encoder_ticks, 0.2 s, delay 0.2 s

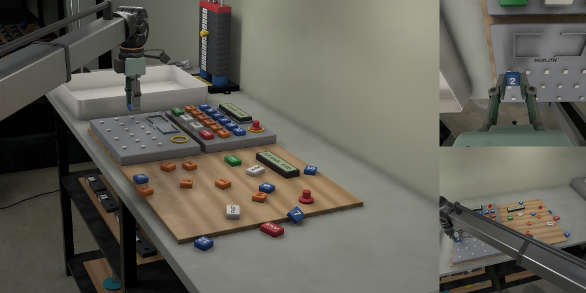R joints -45 93 264 269 0 -93 46, 748 704 87, 0 0 -100, -1 -100 0, 26. Torso joints 617. Base. Camera 169 -889 618, 44 82 -36, 89 -46 3
1533,3110,264,269,2046,985,2568,26,617,0,0,2048

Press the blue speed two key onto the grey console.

1529,3107,266,271,2047,988,2593,0,617,0,0,2048
